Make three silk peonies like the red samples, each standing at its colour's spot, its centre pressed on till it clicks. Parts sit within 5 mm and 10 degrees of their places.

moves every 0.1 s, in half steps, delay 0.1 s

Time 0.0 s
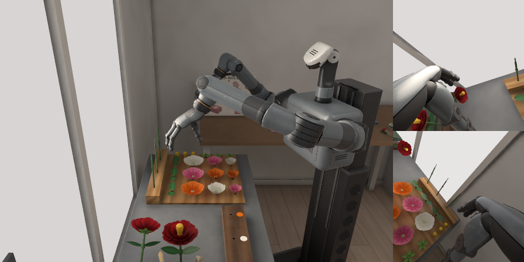C525 R516645649500600500405500467096t517487622i529606624m506607625r482607621e601657681 L488638518501600499595500533096t517513622i529394623m506393625r482393621e578603468

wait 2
Rr501490501
Rr504458495
Rr505437468
Rr504447448
Rr501474453
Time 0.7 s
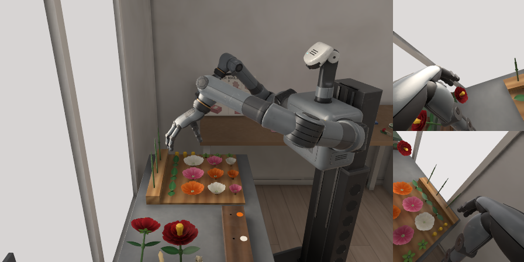C525 R516645649500600500405500467096t517487622i529606624m506607625r486566615e601657681 L488638518501600499595500533096t517513622i529394623m506393625r482393621e578603468

hold
Rr500500492
Rr500500497
Rt500506502i499494501m500494500 L506496496
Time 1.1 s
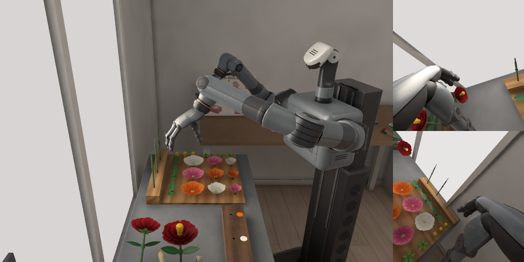C525 R516645649500600500405500467096t517487622i529606624m506607625r487540569e601657681 L488638518501600499595500533096t517513622i529394623m506393625r482393621e578603468

Rt500511502i499489501m500488500 L514492489
Rt500512502i499489501m500488500 L532484475
Rt500512500i499488500m500488500 L550474460500496500500
Rt500510500i499488500m500488500 L565466447500494500500
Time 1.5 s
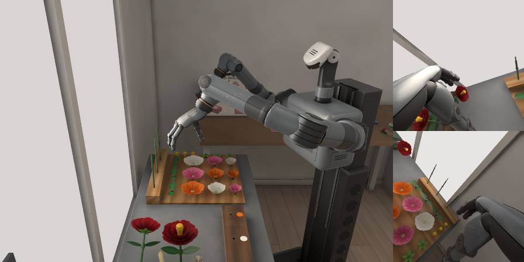C525 R516645650500600500405500467083t517497624i528596625m506597625r487540567e601657681 L491636516500600499595500532096t517513622i529394623m506393625r482393621e581602465

Rt500509500i499489500m500488500 L575462441500492500500
Rt500511500i499489500m500488500 L579460438500488500500
Rt500510500i499489500m500488500 L579460438501486498500
Rt500509500i499488500m500488500 L578460440499486497500
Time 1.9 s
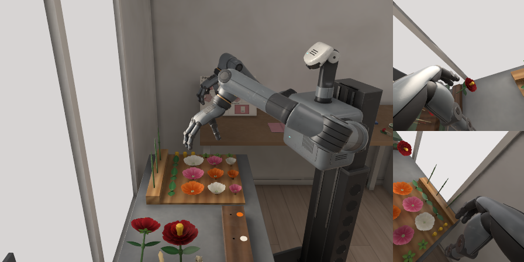C525 R516645649500600500405500467057t517508624i527582625m506583625r487540567e601657681 L507628504500600499592501538096t517513622i529394623m506393625r482393621e594599454

Rt500509500i499495500m500493500 L578462440499486497500
Rt500509500i499494500m500495500 L579462438498486499500
Rt500503499i500496499m500497499 L581462437500486500500
Rt501515496i499488497m500490497r500500498 L581464437501486498500
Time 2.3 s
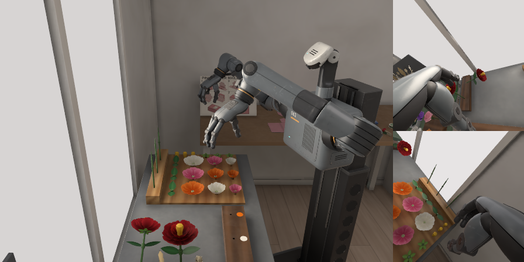C525 R516645649500600500405500467034t517521624i526571625m506571625r487540567e601657681 L525619489500600499587501549096t517513622i529394623m506393625r482393621e614597444

Rt500503500i500499500m500498500r500501500 L581466437501486498500
Rt501512498i500496499m500496499r500500499 L580468436499486497500
Rt499496502i500505502m500504502r500500501 L582470435498484499500
Ri500503501 L582472435500484500500
